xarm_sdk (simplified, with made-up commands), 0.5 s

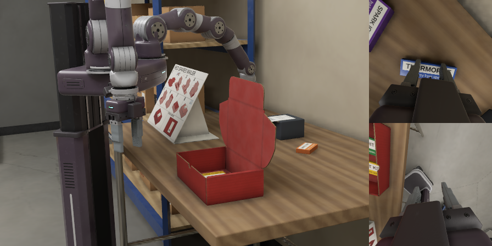R 217 -413 163, 0 0 -100, -42 -91 0, 55. L 384 664 31, 11 25 -96, 92 -40 0, 50. Base. Camera 717 -1515 494, -29 93 -23, 96 29 -3
right.set_servo_cartesian([216.9, -413.5, 162.8, 179.9, -0.1, -24.7])
right.set_gripper_position(498)
left.set_servo_cartesian([383.5, 663.6, 31.4, 179.9, -16.2, 66.3])
left.set_gripper_position(453)
base.move(0.0, 0.0, 0.0)

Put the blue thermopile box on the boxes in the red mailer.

right.set_servo_cartesian([216.9, -413.4, 163.0, 179.9, -0.1, -24.7])
left.set_servo_cartesian([357.7, 629.0, 30.4, 180.0, -8.5, 71.3])
